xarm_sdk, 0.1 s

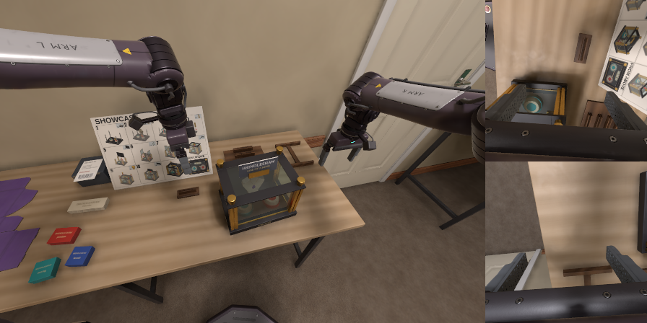R 629 -321 161, 0 0 -100, -25 97 0, 110. L 528 201 253, 0 0 -100, 94 35 0, 110. Base. Head 3 46. Camera 138 4 642, 69 4 -72, 5 -100 0
right.set_servo_cartesian([628.7, -321.0, 161.3, 179.9, 0.0, -165.5])
right.set_gripper_position(849)
left.set_servo_cartesian([527.6, 200.5, 252.7, -180.0, 0.0, 110.2])
left.set_gripper_position(849)
base.move(0.0, 0.0, 0.0)
head.move(3.0, 45.7)

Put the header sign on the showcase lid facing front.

right.set_servo_cartesian([628.6, -320.8, 161.1, 179.9, 0.0, -165.5])
right.set_gripper_position(850)
left.set_servo_cartesian([527.4, 250.2, 231.0, -180.1, -0.2, 110.2])
head.move(3.1, 45.7)
